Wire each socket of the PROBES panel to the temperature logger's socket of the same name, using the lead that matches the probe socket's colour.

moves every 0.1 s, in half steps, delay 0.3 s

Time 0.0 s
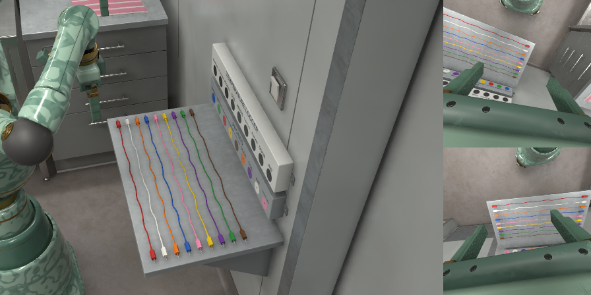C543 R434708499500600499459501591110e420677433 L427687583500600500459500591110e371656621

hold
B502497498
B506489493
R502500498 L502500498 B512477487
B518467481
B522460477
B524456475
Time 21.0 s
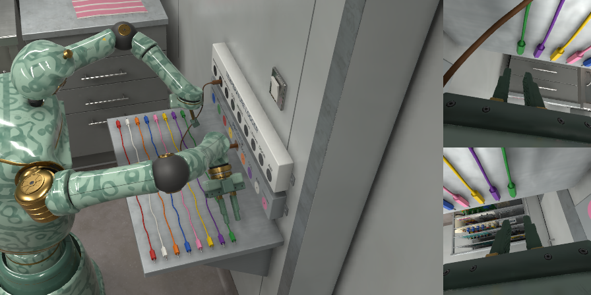C543 R526804486526569433593500536022e484729465 L484805624484569570402500478022e436733619

hold
hold
hold
hold
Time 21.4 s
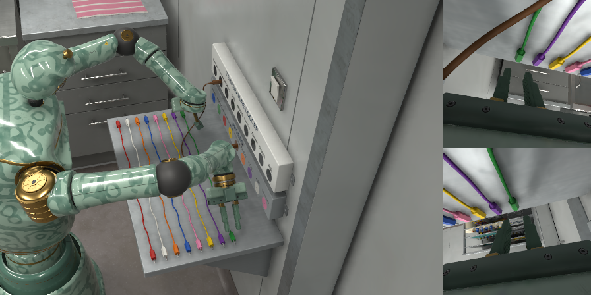C543 R527810485521569431596500529022e485736468 L483808625479569569404500472022e438737618

hold
R500496500
hold
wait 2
R498510500500498500500 L500512500
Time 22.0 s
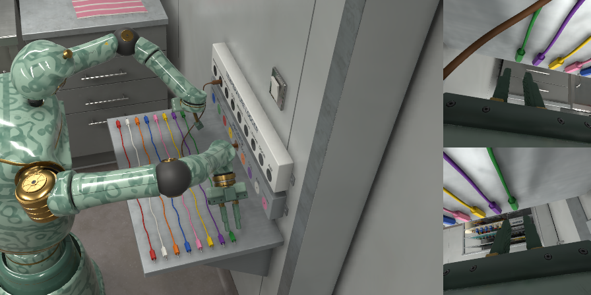C543 R527809485521569431596500530022e485735467 L483808624479569569404500472022e438737618

R496522500500496500500 L500524500e502524502
R498530500 L500532500500498498500
R498532498 L500532500
R498526498 L500526500
R500520500 L498520500
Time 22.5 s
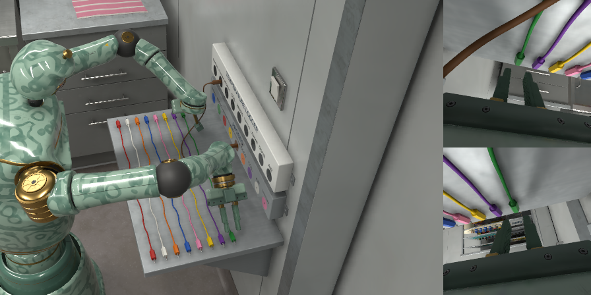C543 R527812486522569432595500531022e485737468 L484810624480569569404500472022e439739618

R500510500 L498510500
R498504500
hold
R498500500500500500478 L500502500498500500478
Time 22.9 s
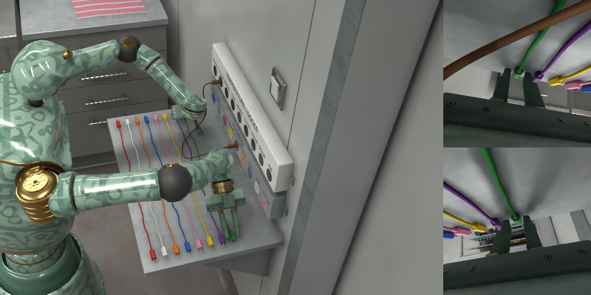C543 R527818485522569432595500531022e486741468 L484816625479570569404500471022e439744617

hold
R500498500 L502502500500502500500
L500502500
R500496500 L500498500
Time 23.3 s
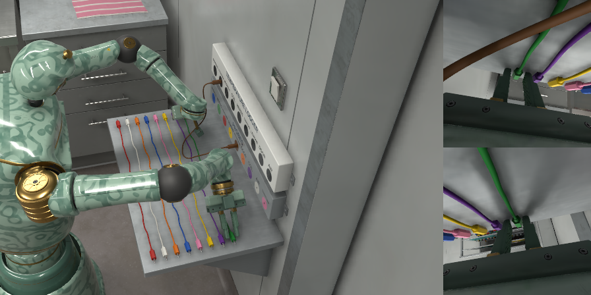C543 R527818485523569432595500531014e486741468 L483816625479570569404500471015e439744617

R498482500500496500500 L500482498500504500500
R496462502500492500500e498474482 L500460496500512498500
R493436507500484500500 L499438490500524498500
R489418511500476500500 L498430484500532496500
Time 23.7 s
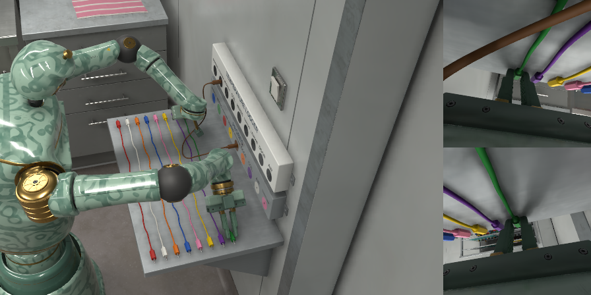C543 R527818485523569432595500531013e486741468 L484816625480570569404500471013e439744617

R487406513500470500500 L500428482502536496500
R487404515500468500500 L500428482502538496500
R487404515500468500500 L500430484500540498500e462450526
R488406517498466500500 L498430484500540498500e459456528
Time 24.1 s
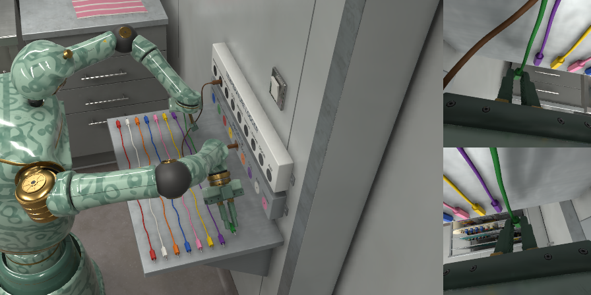C543 R526806487530570435591500542013e485732464 L484806623492570571401502487013e436734621

R486412523498466500500 L498430484500538496500
R485418532500468500500 L498430482500538496500
R484430538500468500500 L496432482500538496500
R483440548500466500500 L492436483500538496500
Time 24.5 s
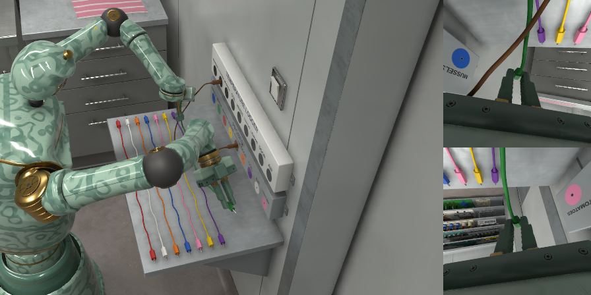C543 R523786491545570445578500563013e480716458 L484791619514570570401504516013e428723626

R482452558500466500500e486478505 L486446479498538498500
R481460568500466500500e491486515 L482460478498538498500
R479472576500466500500e494490525 L494488482498538498500
R478480585500466500500e496494537 L509514489500536496500
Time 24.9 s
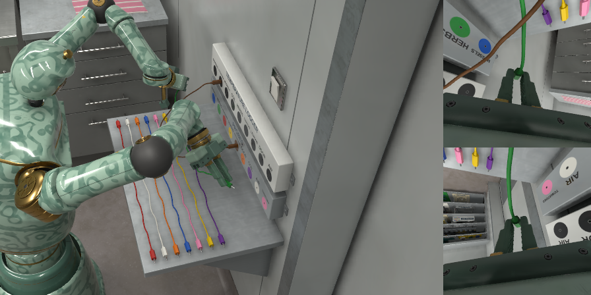C543 R520771499558570457560500580013e475706456 L483777615535569563410507543013e417715631

R479488590500466500500e498500540 L522532494500534496500
R479492592500466500500e498502542 L530538497498534498500
R477494593500466500500e498504542 L536538498498534498500
R477494593500466500500e498508544 L540538500498534498500
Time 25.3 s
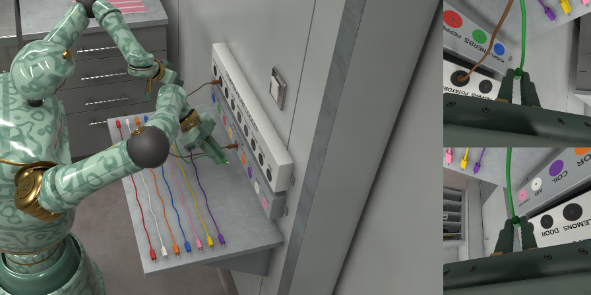C543 R516764515566570473538500592013e473704461 L482774611552569550425509566013e408716638

R479494592500466500500e500512542 L543538504498532498500
R483494590502466500500 L543540504498532498500
R494500583502466498500 L540540502498532498500
R511506573502466498500 L540538500498530498500
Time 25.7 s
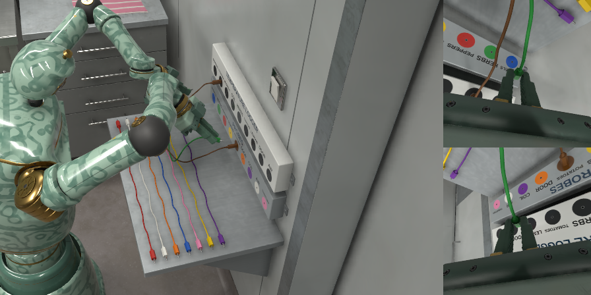C543 R512763534571570489515500599013e473704471 L489782611564569534444511582013e406725642

R530512561500466500500 L543534488498524498500
R543516548500468500500 L544532476498516500500
R543518530502474500500 L539526468
R538514516502480500500 L529518471
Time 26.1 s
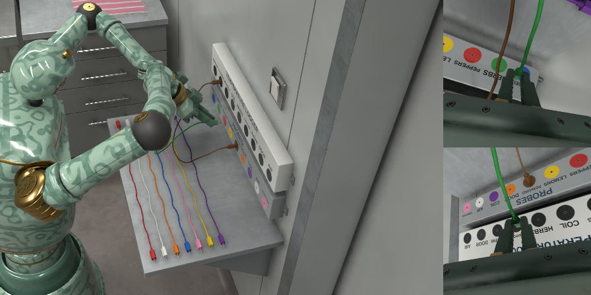C543 R511763552572569507490500600013e474708478 L498790611570569518464513592013e405732645

R523508506 L516508480
hold
hold
hold
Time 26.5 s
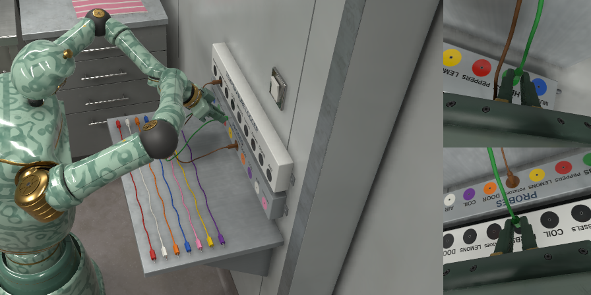C543 R519767560569570521471500596013e477715478 L506796605571569512470514595013e413735641

hold
hold
hold
hold
hold
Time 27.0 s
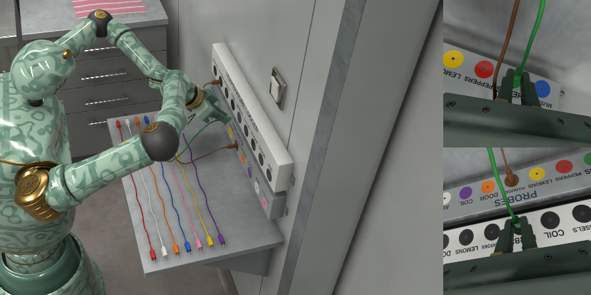C543 R520767560569570522470499595013e478716477 L507796604571569512470514594013e414735641

R502500500 L502498500
R504500502 L504498500
R508502501500498500500 L508498501
R510500503 L510498501500502500500
R510500503 L510498501
R508500503 L508498501
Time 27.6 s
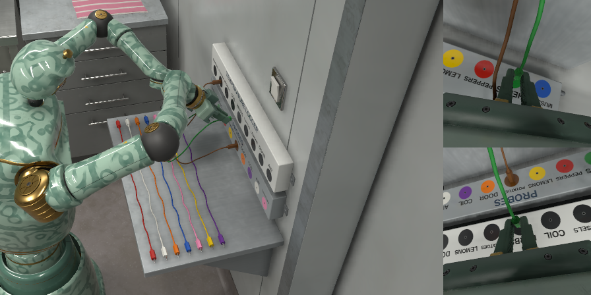C543 R521767561568570522470499595013e478716477 L508796605571569512470514594013e414735641

R508498503 L508498503
R510498503 L508498503
R508498503 L508498503
R508500501 L508498503
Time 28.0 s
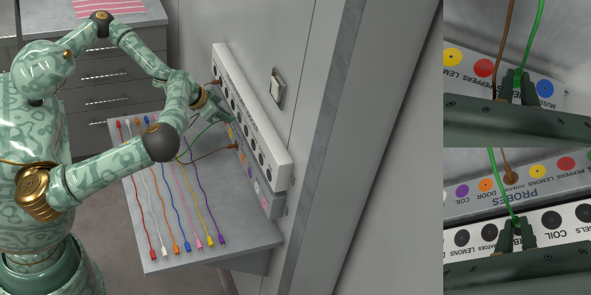C543 R523768561568570522470500595013e478717478 L510796605571569511471514595013e415736640

R510500503 L508498503
R512500503 L510500503
R515500505 L512500503
R513500505 L513500505
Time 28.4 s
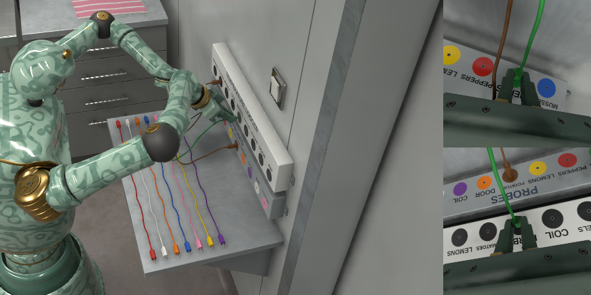C543 R525768562568570522470500595013e478718479 L512796606571569511471514595013e416736639

R517500504 L515500505
R519500506 L517500506
R521500506 L519500506
R521500506 L519502508
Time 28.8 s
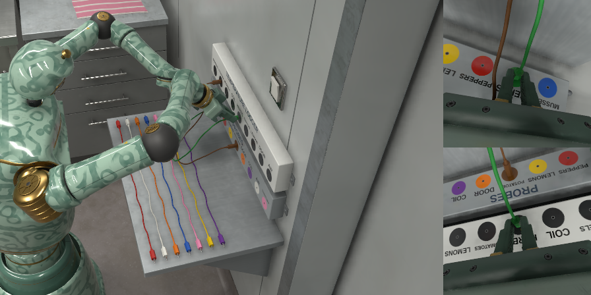C543 R526768562568570522470500595013e478718480 L513796606571569511471514595013e417736639

R523500506 L519502506
hold
hold
R510502503 L506502503
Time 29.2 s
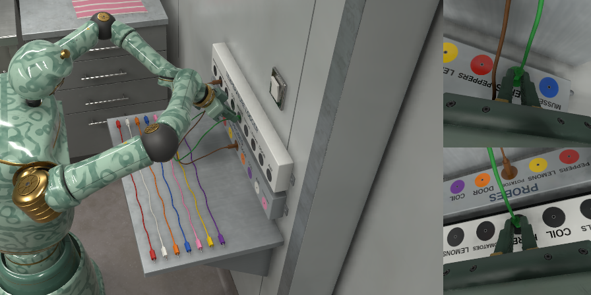C543 R527768562567571522470500595013e478719480 L514796606571570511471514595013e418736638

R500502500502500496510 L498500500500500496510
R498502498502500498509 L496500498500500498509
hold
R496496498
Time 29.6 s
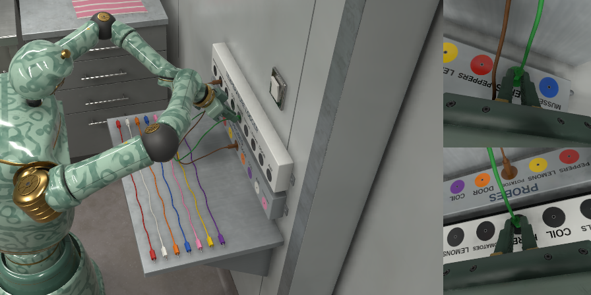C543 R527768562568570522470500595013e478719480 L514796606571569511471514595013e418736638

R494494499500500498500 L496496498500498500500
R483484494500504498500 L484486498500494500500
R469470487500510500500 L469470493502488500500
R457460470500522500500 L457456490502478500500
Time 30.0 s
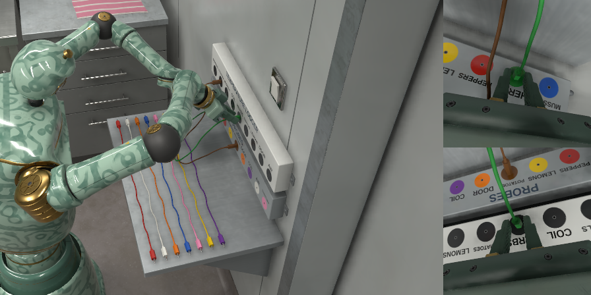C543 R527768562568570522470499595022e479719479 L514796606572569511471514595022e417736639

R455462452500532500500 L451452489502466500500
R467476431500538500500 L451450489502460500500
R482494415500540500500e492474475 L451450489502460502500
R492506402500542500500e499484466 L451452489502460504500
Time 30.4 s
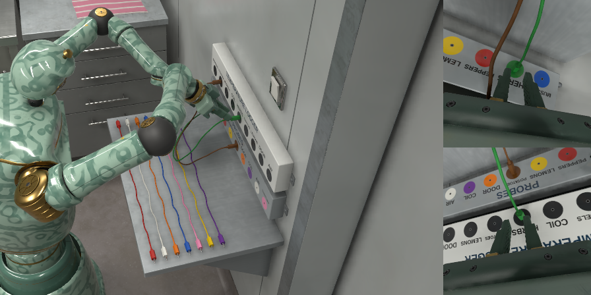C543 R520762558571569515480499598022e476713479 L507790605570569520460513591022e416732639

R498514396500542502500 L451458491502460504500
R501516391498542502500 L455468494502458504500
R501518389498542500500 L458478500502458504500
R501520391500542500500 L460490506502460504500
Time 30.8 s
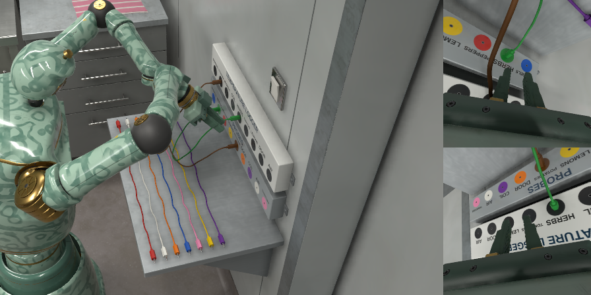C543 R517761540572569495508499600022e474707474 L496780603560569540436511576022e418723635

R501520391500540500500 L463502510502460504500
R504524395498540502500 L467516513502458504500
R503530403498542502500 L473526517502460504500
R502540413500542500500e514522475 L476540522502460504500
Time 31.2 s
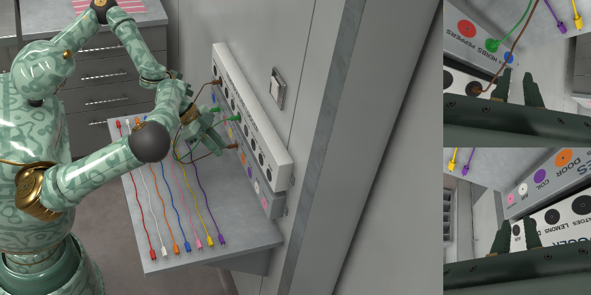C543 R517765518567569474537499593022e474704465 L488777604544569557417508554022e421715628

R503550423500540500500 L479548528500460504500
R504562433500540500500 L479556530500460504500
R503572443498540500500 L481558532500460504500
R502584458498540500500 L481560534500460502500
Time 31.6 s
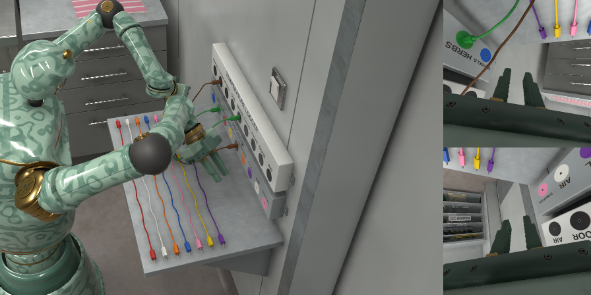C543 R518772499557569456562499579022e475706457 L482783609523569568404505528022e427716623

R503592468500540500500 L481560532500462502500
R501598472500540500500 L481560532500462504500
R502598476500538500500 L483556530500462504500
R502580482500530500500 L486546525498470502500
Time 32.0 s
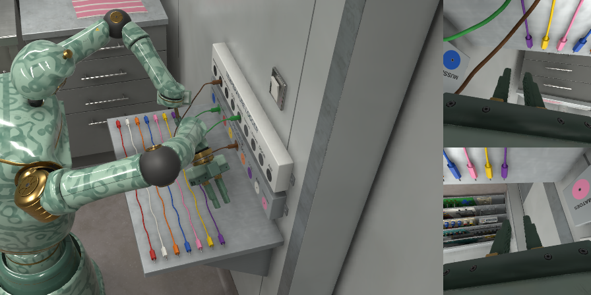C543 R519788488541569441582500557022e480715457 L479796616501569572400503498022e432723621

R501558488502520500500 L488534519498478502500
R499530494502510500500
L496504500
hold
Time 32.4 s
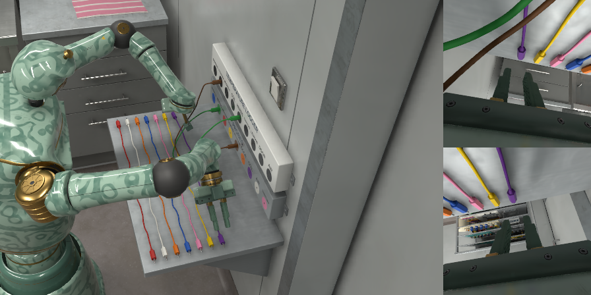C543 R519807483525569432594500535022e484729462 L476807621482570569403500474022e435733621

R498498500500500500500
R498500500 L500500500500498500500
R498510500 L500506500500494500500
R498520500e504522500 L500514498500492500500
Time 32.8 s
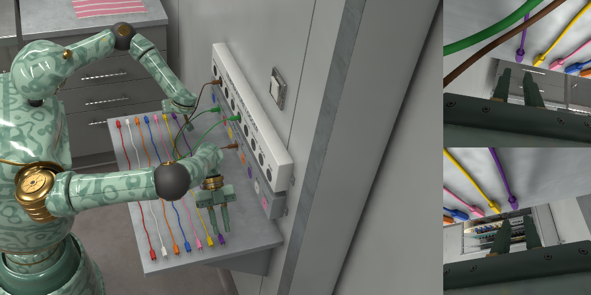C543 R519809482523569432595500532022e485733462 L475808622480570569404500471022e435735621

R498528502 L500526498500490500500
R500530502 L502532498500490500500
R500526500 L500532500
R498520500 L498524500
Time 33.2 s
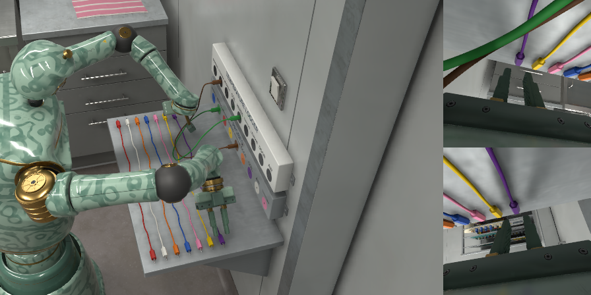C543 R519812483523569432595500532022e485735462 L475810622476570568406500467022e436736620

R498510500 L498512500
hold
hold
R500500500500500500478 L500502500500500500477
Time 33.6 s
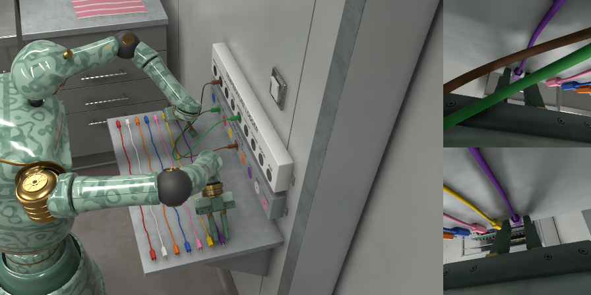C543 R519818483523569432595500532022e486739463 L475816622474569567407500464022e438741619

hold
hold
hold
R500496500 L500498500
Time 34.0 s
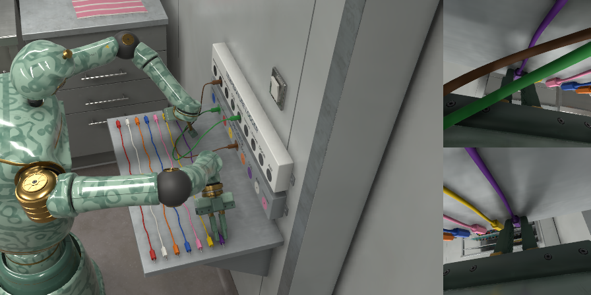C543 R519818483523569432595500532014e486739463 L475816622474569567407500464013e438741619

R498480502500496498500 L502480498500504498500e495490507
R496460504500492498500 L502458496500510498500e491472509
R493436509502482498500 L501432488500520500500e485448510
R491422513502472498500 L502420484500530500500e481434508
R489414515502466498500 L504412480500536500500e477428506
R490414517500464498500 L502412480500538500500e475436507
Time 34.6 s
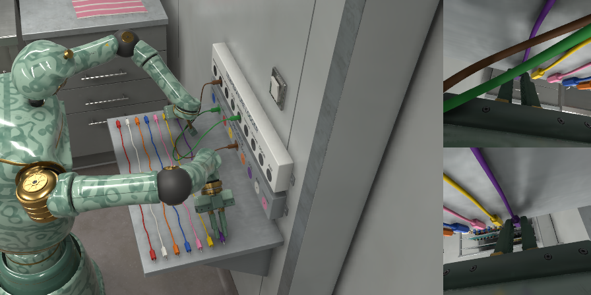C543 R519814483526569432594499535013e486736462 L476813621477570568406500467013e437739620

R490416519500464498500 L504416478500538500500
R488418523500466498500 L508420475500538502500
R487424527502466498500 L511424469502536502500
R487434531502464498500 L515432464502536500500
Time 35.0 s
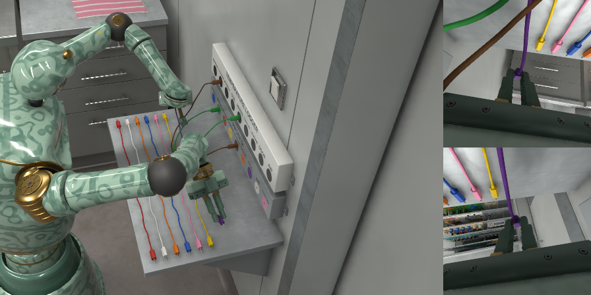C543 R517797487542570442583497556013e483722457 L477795618494570571400501491013e432725622

R484444538502464498500 L520438458500538500500
R482452546502464498500 L524446453500538500500
R479462556504464498500 L529454447500538500500
R478474564504464498500e497494506 L533460443500538500500
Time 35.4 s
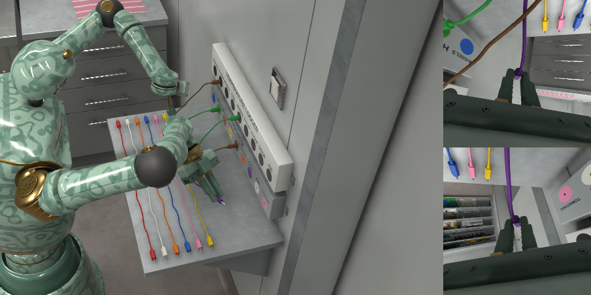C543 R515781493557569455566495575013e477711453 L479779611514569571402500519013e426713621

R481490570502464500500 L538468436500538500500
R485502572502464500500 L542472434500538498500
R496514567504464500500 L544476431500538498500e515502485
R512526557504462500500 L543480429500540500500
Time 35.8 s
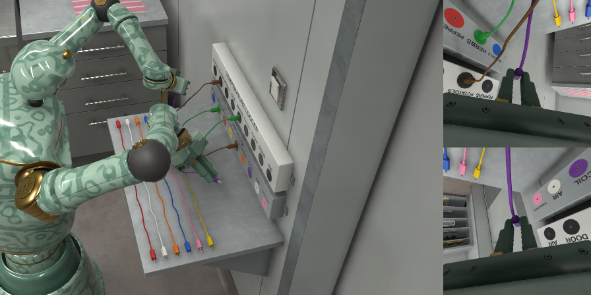C543 R511773504567569473544492590013e475706452 L484770600532569564411500545013e425707619

R529538547504462500500 L547482429500540500500
R542548538504464500500 L550486435500538500500
R551554529504464500500 L551492449500538500500
R557560527504462500500 L555498463500538500500
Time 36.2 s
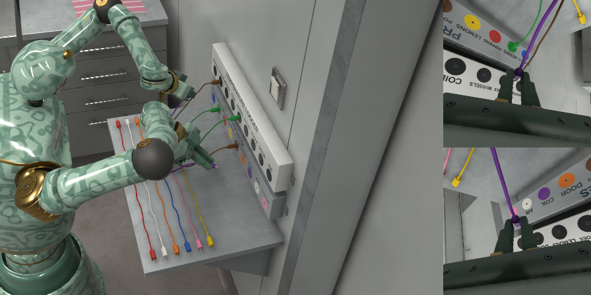C543 R510776518572569493519491598013e477709455 L493765586549569553427500568013e428707615

R561560524504464500500 L560506480498538498500
R558558522504466500500 L562514494500536498500
R546546518504472500500 L553516505500530500500
R531532511502480500500 L539514508500522500500
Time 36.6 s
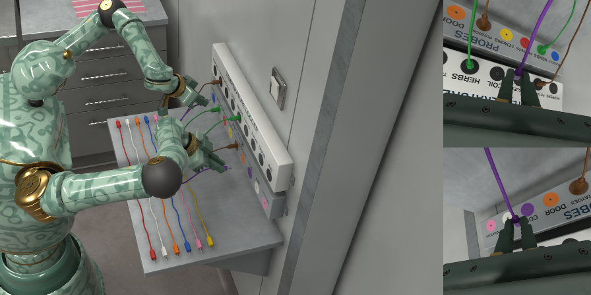C543 R520787526571569514492488599013e482721451 L504763574562569537449499586013e431710612

R517516504502488500500 L519508508
hold
hold
L498498500500500500500
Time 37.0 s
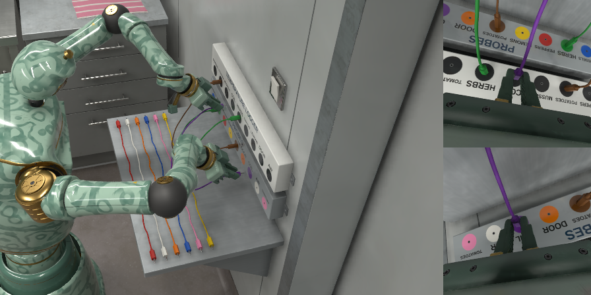C543 R529796530566569529472486595013e484731447 L516766573568570523469500595013e433716616

hold
R504500502 L502500502
R506500503 L506500503500502500500
R508500503 L508500503500502502500
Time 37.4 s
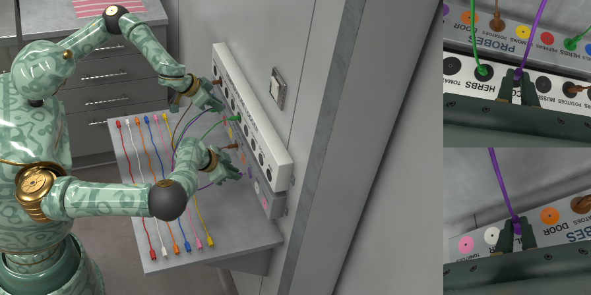C543 R530797530566569531470486594013e484732446 L516766574569569522470500595013e432717617

R508498503 L509500505
R508498503 L508500503
R508498503 L508500503
R508500503 L508498503
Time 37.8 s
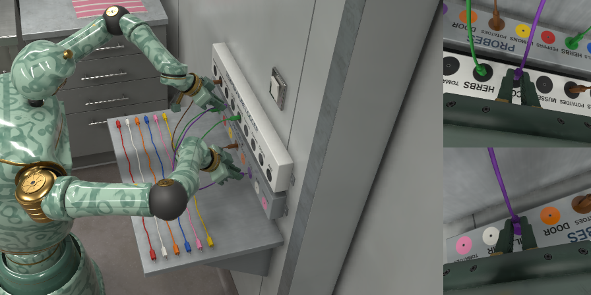C543 R532798531566569531470486594013e484732447 L518766575568570521471500596013e433718617

R508500501 L508498503
R508498501 L508500503
R510498503 L510500503
R512498503 L513500505
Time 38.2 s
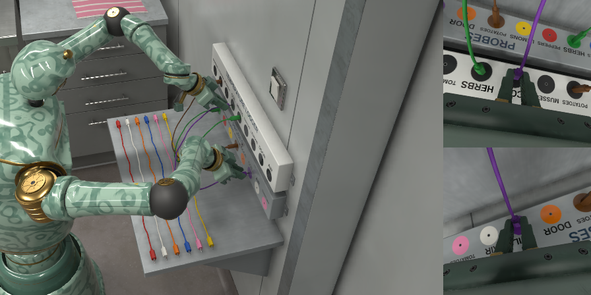C543 R534798531566569531470486594013e484733448 L520766575568570521471500596013e433718616

R515500505500500498500 L515500507
R517500504 L515502507
R517500504 L517502506
R520500504 L521502508
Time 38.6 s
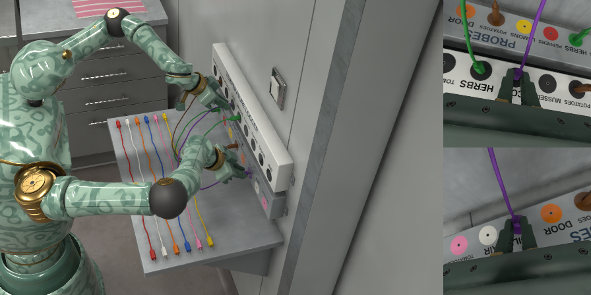C543 R535797532565569531470486594013e485733449 L522766576568570521471500596013e434719616

R523500506 L523502510
R527500507 L525502510
R529500507 L523504510
hold
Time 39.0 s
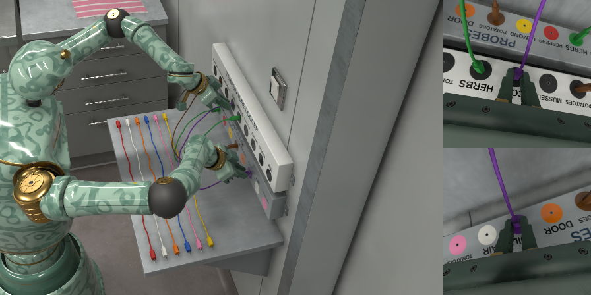C543 R535797532565570531470486594013e485733449 L522766576568571521471500596013e435719615

hold
R510500501 L511502505
R500500498502500496510 L500502502500500496510
R498500498502500498509 L498502500500500498509
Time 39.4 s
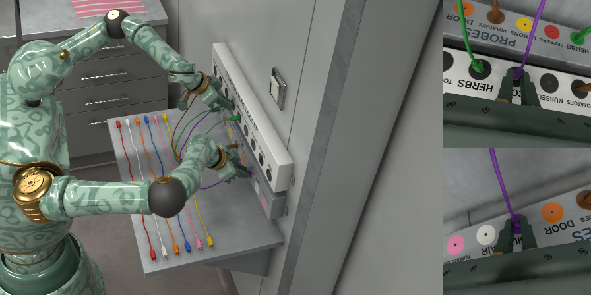C543 R536797532565570531470486594013e485734450 L523766576567571521471500596013e435720615

hold
hold
R496496498500502498500 L496496498
R483484494500506498500 L483484496500496500500
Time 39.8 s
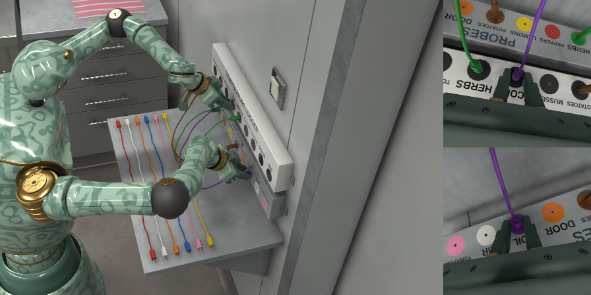C543 R537798532565569531470486594022e485733449 L523767576568570521471500596022e435719616

R469468487498510500500 L469470493500490500500
R451450477498522500500 L451460495500480498500e487466493
R441442474498532498500 L440466504500468498500e489466489
R437438474496538498500 L438480520500462500500e487468491
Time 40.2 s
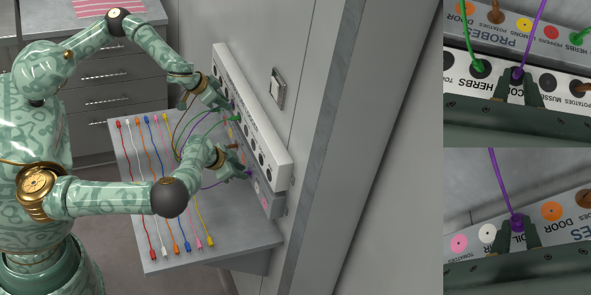C543 R534796531567569529472486595022e485732449 L521765576568570522469500595022e434718615

R439436472496540500500 L437496536500460502500e485472495
R441440468496540500500 L436508548500460500500
R446444461496542500500 L435518557500460500500
R455454454496542502500 L438524562500460500500
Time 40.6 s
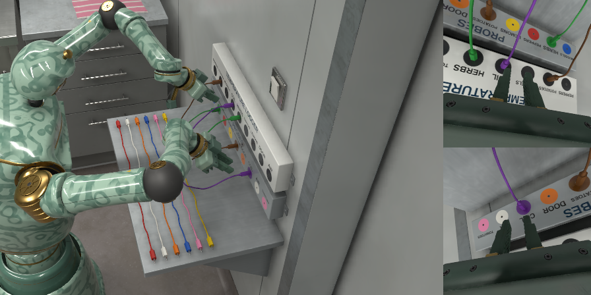C543 R523784526572568512494488599022e482721451 L509760578562570537449500586022e431711614

R467466447496540502500 L438526564500458500500
R481480433496540502500 L438528564500458502500
R492492422496542502500 L438530562500460502500
R502506419496542502500 L442534560500460500500
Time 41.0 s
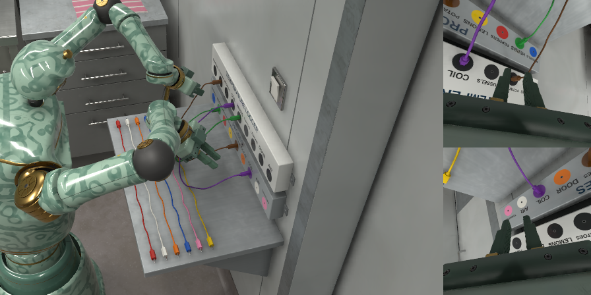C543 R513773517572569490523490597022e477709455 L496763591549570553426501568022e427708617

R507520423496540500500 L445540556500460500500
R505534429496540502500 L449546549500460502500
R502546438496540502500 L454552545500460502500
R501556448496540502500e521536510 L458560538500460500500
